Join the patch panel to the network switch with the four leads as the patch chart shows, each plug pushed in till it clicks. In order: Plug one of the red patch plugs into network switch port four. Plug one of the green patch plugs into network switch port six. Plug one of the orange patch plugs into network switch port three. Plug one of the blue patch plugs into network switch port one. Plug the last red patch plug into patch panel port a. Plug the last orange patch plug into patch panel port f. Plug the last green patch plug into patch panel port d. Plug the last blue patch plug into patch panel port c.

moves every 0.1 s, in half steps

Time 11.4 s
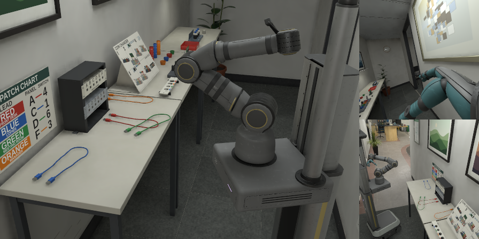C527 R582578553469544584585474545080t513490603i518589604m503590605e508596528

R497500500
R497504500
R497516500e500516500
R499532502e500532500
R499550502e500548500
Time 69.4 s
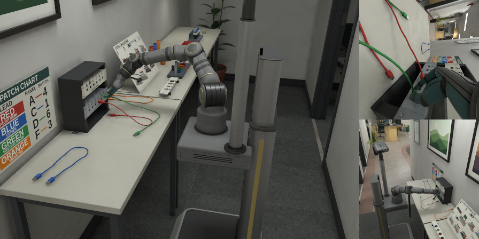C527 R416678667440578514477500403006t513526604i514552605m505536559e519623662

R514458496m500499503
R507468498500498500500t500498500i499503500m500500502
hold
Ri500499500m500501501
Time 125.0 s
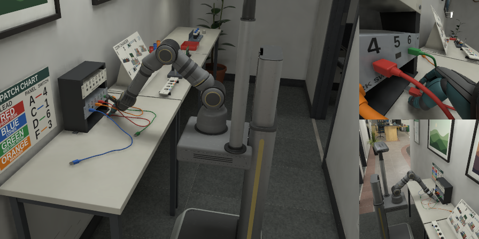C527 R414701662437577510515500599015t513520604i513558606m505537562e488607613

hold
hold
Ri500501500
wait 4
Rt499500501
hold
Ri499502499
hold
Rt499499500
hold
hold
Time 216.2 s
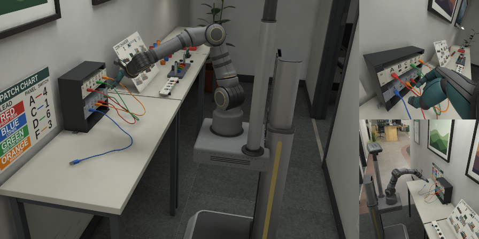C527 R429646613437578495491499600015t513520605i513559605m505537562e533590617

R477550377499470502500e446522503
R471558382499470502500e433530503
R464568390499472502500e423540500
R461574395500472500500e418546497
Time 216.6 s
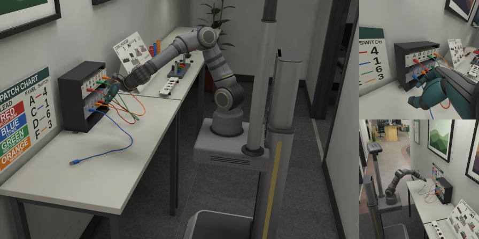C527 R425655592439577484474499597015t513520605i513559605m505537562e523595617

R456580401499472502500e416554490
R453584404499472502500e417560485
R451586407499472502500
R450588409499472502500
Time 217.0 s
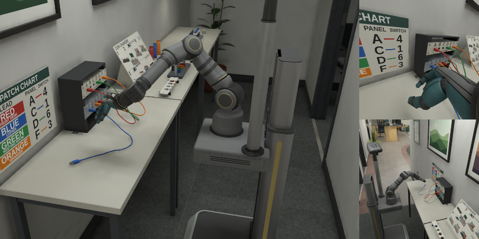C527 R417669575442577474459499591015t513520605i513559605m505537562e509604615

R451590413499472502500
R456592424499472502500
R465588444499476502500
R473580466499480502500
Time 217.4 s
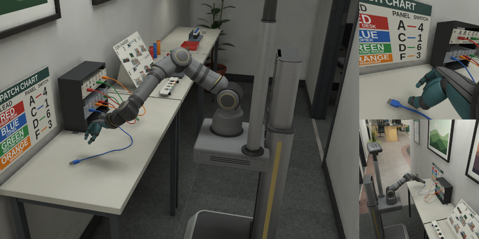C527 R410684561446577465445500584015t513520605i513559605m505537562e498616609

R486554486
hold
R499506502500498500500
hold
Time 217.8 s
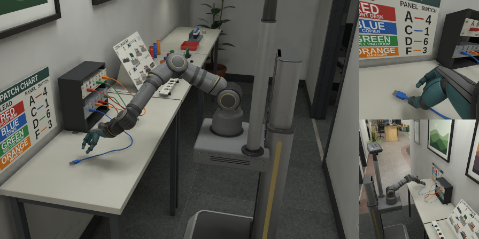C527 R408692559448577462441499580015t513520605i513559605m505537562e496620608

hold
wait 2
R500498500
R497500498
R483512489498498499500
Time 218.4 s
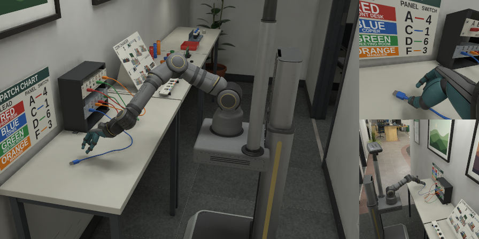C527 R408692559448577462441499580015t513520605i513559605m505537562e496620608

R465526480
R457536474
R458542472499498502500
R469540478
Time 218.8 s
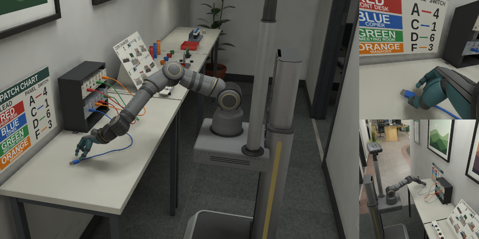C527 R401698554449577461440500580015t513520605i513559605m505537562e492627604

R478536485
R488524493
hold
R499502502500500500500
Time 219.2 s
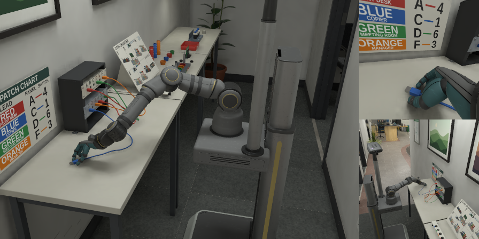C527 R399702553449576461439500580015t513520605i513559605m505537562e491632601

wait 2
Rt499500500
hold
Ri499500500
hold
Rt498500500
hold
Rt499503500i500497500
Rt499506500i500494500
hold
Rt499506500i500494500
Rt500506500i501494500
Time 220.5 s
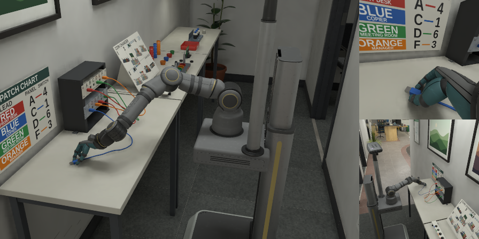C527 R399701553449576461440500580008t513525605i513553606m505537562e491632601

Rt500506500i501494500
Rt499506500i501493500
Rt499505498i500494498
Rt500511495i502489495m500500498
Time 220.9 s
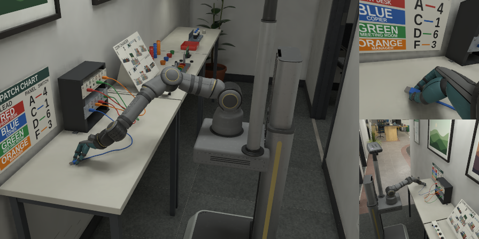C527 R399701553449576461440500580003t514527606i513550607m505537562e491632601

Rt501517493i503483492m500500497
Rt501518493
Rm500500497
hold
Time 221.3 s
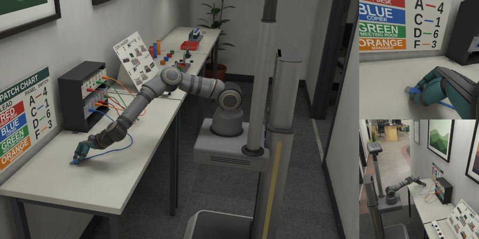C527 R399702553449577461440500580002t514528604i514549605m505537559e490632601

Rt500515495i502486495m500500497
Rt500510497i501491497
Rt500508498i501493498m500500497
Rt500511497i502491497
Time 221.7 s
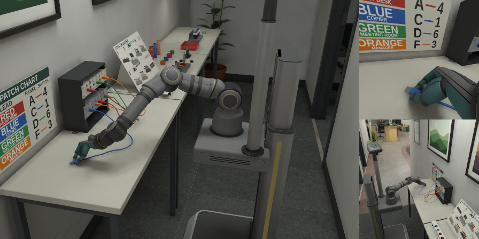C527 R399702553449577461440500580003t514527605i513549606m505537556e491632601

Rt500513496i502489496m500500498
Rt500514495i502487495m500500498
Rt501516494i502485494
Rt501517494i503484494m500501498
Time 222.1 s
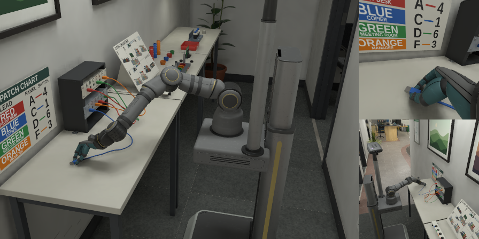C527 R399702553449577461440500580002t514528604i514549605m505537554e491632601

Rt500512496i501489496
Rt500507498i500493498
hold
Rm500500501
R502496501t500511497i501489496
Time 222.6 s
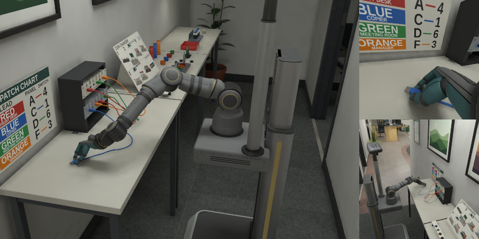C527 R399702553449577461440500580003t514528604i513550606m505538552e491632601

R502470501500502500500t501515495i502486494e502490507
R502440504500504500500t501513496i502488495
R507406513500512500500t501510497i502491497m500500499
R519390528500518500500
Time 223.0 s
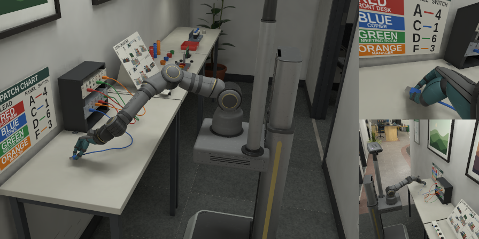C527 R399694554448577462441500581003t513528605i513549605m505538553e492629602

R537390550500524500500
R549400570500526500500t501511497i501489497
R559410583500526500500t501513496i501487495e553420549
R563414588500526500500t502515495i502485494e560424550
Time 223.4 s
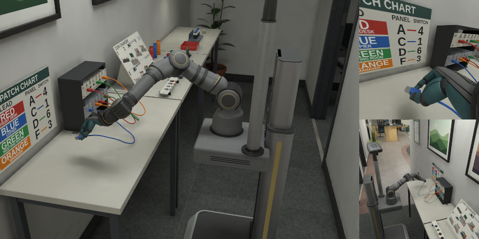C527 R406677563443576470453500588003t513528604i513550606m505538552e499615607

R563416591500526500500t502516494i503483493
R562416592501526498500t502518493i503482492
R560420596501526498500t502520492i504480491
R556424600500526497500
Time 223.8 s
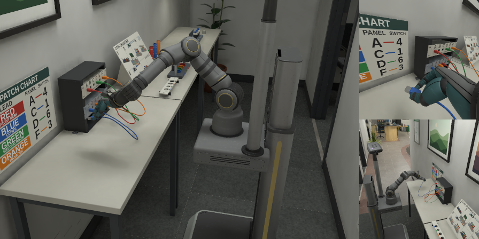C527 R416663578439576478466500594002t514529604i513549605m505538552e510603614

R551430607500528500500e582444522
R547436611500528500500e579452516
R541446619500528500500e575460511
R534456624501528498500e569468506
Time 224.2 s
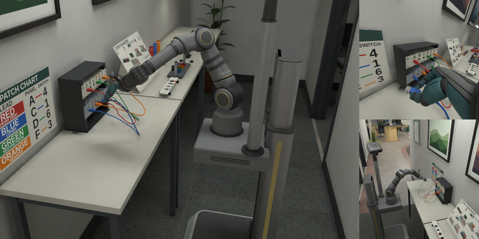C527 R425652597436576488482500598002t514529604i513549605m505538552e524594617

R528468629501526498500e556478503
R521478631501526498500t501514495i502486494e541486507
R514486634500526500500t501509497i502491497
R505490632500526500500
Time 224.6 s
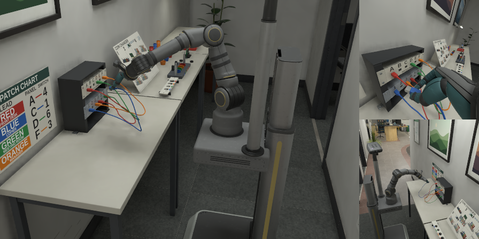C527 R429647619436577498497500600003t514528604i513550605m505538552e533591618

R486498624500528500500
R463506608500528500500
R434518580500526500500
R416526551500522500500
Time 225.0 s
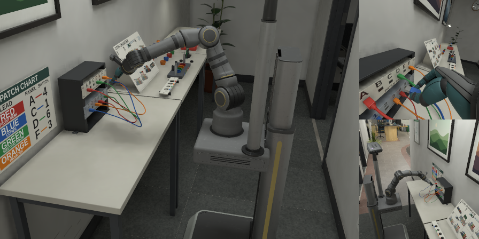C527 R424648638436577508512501599003t514528604i514550606m505538552e527595624

R419536528500518500500t501511497i501488496
R435540515502516501500t501513496i502486495e420564511
R461530507t501515495i502484494
R482516504t502517494i503483493
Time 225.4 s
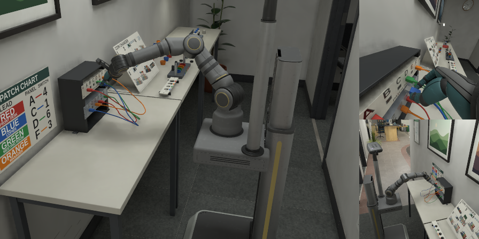C527 R412654642437577514522500598003t514528604i514549605m505538552e513606627

Rt501516495i502485494
R500500500500500500500t501509497i501491497
hold
hold
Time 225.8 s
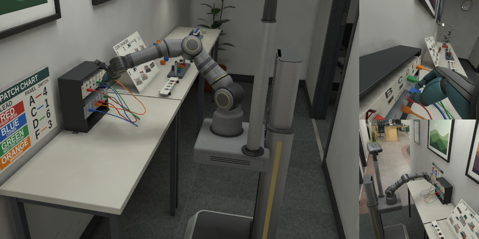C527 R412654642437577514523500597003t514528604i513550605m505538552e512606627

hold
hold
R492498504501500496500
R484498508500500490500
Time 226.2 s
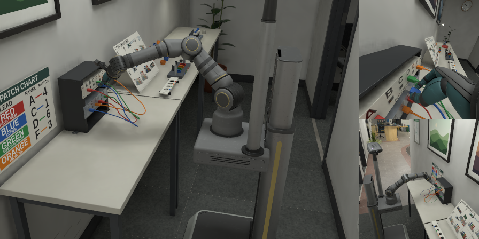C527 R411654642438577515523500597003t514528604i513550605m505538552e512607627

R478500508502500488500
R479500507
R482500506
R486500504
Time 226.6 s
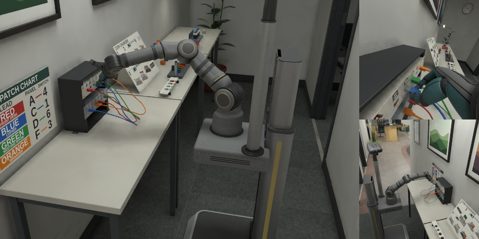C527 R408654643442580515523498597003t514528604i513549605m505538552e508610626

hold
R495498503
Rt501511497i502490496
Rt501513496i502488495
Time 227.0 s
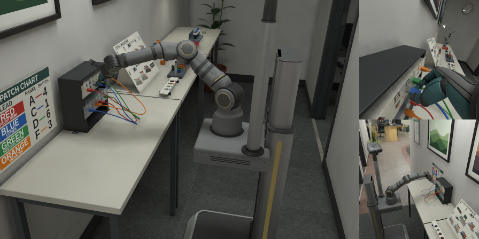C527 R407654644442580515522498597003t513528604i513549605m505538552e507611626

Rt502515495i502486494
Rt503517494i503484494
Rt503519493i503482493
Rt503520492i503481492
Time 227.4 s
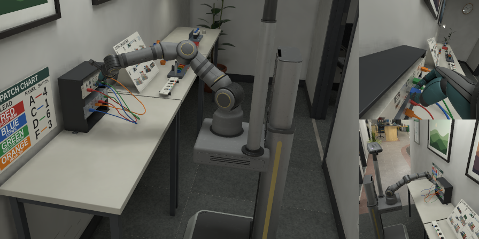C527 R407654644442580515522498597002t513528604i514549605m505538552e507611626

Ri503480491
R497500500t503523490i503477489
R494500498t504528486i503471483
R492500497t505529486i505470483
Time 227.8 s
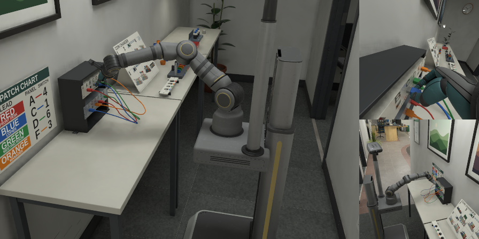C527 R407654643442580515523498597002t513529604i514549605m505538552e507611625

R490502497t505529485
R487502497
R486502499
R484502498
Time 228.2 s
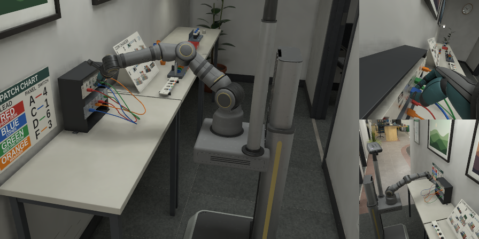C527 R406654643442580515523498597001t513530604i513550605m505538552e506612625

R484502498
R483504499
R483504499
R483504499
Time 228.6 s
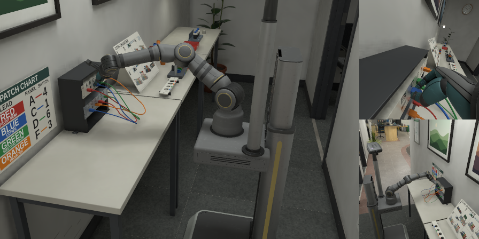C527 R404654643442580516523498597001t513530604i513550605m505538552e504614624

R484502498
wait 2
R488504498t507527487
hold
Rt506521491i505475488
R493502499t502507498i502491498
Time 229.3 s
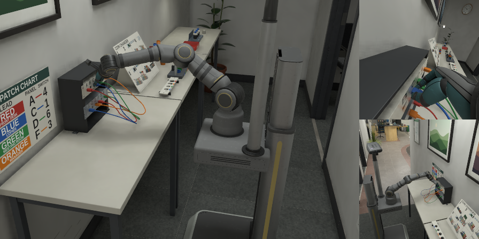C527 R404654643442580516523498597001t511530603i513551606m505538552e504614624

R499500502t500499500i500501500
Rt500499500i500501500
R502500501t500498500i499501499
R514500498499498502500t500498500i499501500
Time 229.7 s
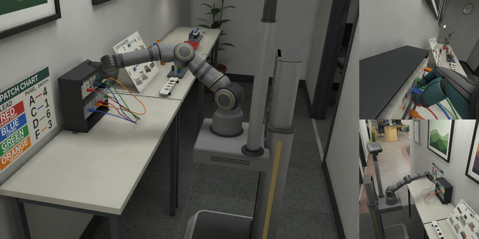C527 R404654643442580515522498597005t511528604i513553606m505538552e504613624

R529500495498498503500t501494500i500505499m500500501
R542500495m500497503
R545500495498498503500t501496501m500500505
R532502498t501498501i500501500m500500505
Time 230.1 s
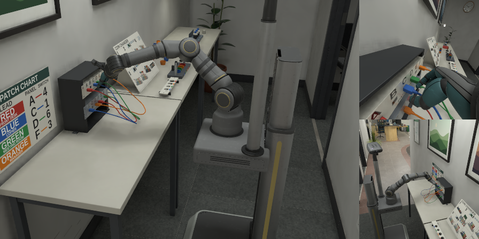C527 R410654642440579514521499598012t512523604i513558605m505537556e510608626

R517502498497500500500i500499500m500500505
Rm500500502
R500500500m500500502
Rm500500502
Rm500499503
